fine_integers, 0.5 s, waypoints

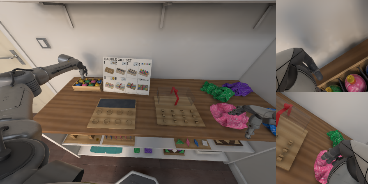R 477 -400 958, 0 0 -100, 100 0 0, 104, tips 9 -10 133, 25 112 135, 6 113 135, -11 113 131. L 739 683 896, 1 1 -100, -96 -28 -1, 13, tips 16 -30 122, 18 -72 124, 7 -47 80, -11 -44 71. Base. Head 14 42. Camera 136 21 1373, 72 18 -67, 24 -97 0
47742,-39981,95821,-22204,-22209,53,10370,876,-1000,13306,2487,11226,13491,650,11269,13534,-1137,11310,13134,73910,68332,89575,-25034,18747,-66,1345,1625,-2978,12231,1785,-7172,12400,698,-4712,7967,-1051,-4375,7114,0,0,0,2441,7327

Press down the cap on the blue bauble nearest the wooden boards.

47758,-39975,95882,-22217,-22212,46,10370,877,-993,13308,2491,11222,13493,654,11266,13535,-1140,11305,13136,75617,59887,89681,-21454,22937,0,1380,1590,-2975,12230,1785,-7150,12400,697,-4720,7986,-1050,-4375,7124,7,-24,9,2444,7325
